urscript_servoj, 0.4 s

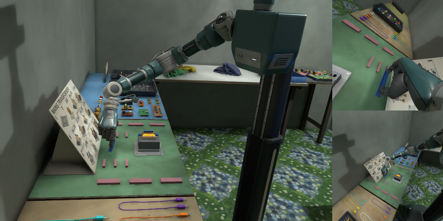R joints 34 46 -50 68 93 -52 -66, 546 -248 71, 0 -1 -100, 45 89 -1, 27, tips 15 16 124, 15 73 125, 6 44 67, -10 41 60, -22 40 54. Torso joints 870. Base. Camera 897 803 644, -47 -81 -35, -88 48 7
servoj([0.5990, 0.8012, -0.8654, 1.1941, 1.6178, -0.9121, -1.1495])
rq_move(182)
set_thumb([0.015, 0.016, 0.124])
set_index([0.015, 0.073, 0.125])
set_middle([0.006, 0.044, 0.067])
set_ring([-0.010, 0.041, 0.060])
set_little([-0.022, 0.040, 0.054])
set_torso([0.870])
set_base([0.000, 0.000, 0.0000])

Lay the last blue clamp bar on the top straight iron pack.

servoj([0.3249, 1.0035, -0.7473, 1.7228, 1.0385, -0.6975, -0.1214])
rq_move(222)
set_thumb([0.015, 0.022, 0.123])
set_index([0.015, 0.068, 0.125])
set_ring([-0.011, 0.042, 0.060])
set_little([-0.021, 0.040, 0.055])
set_base([0.000, 0.000, -0.0002])
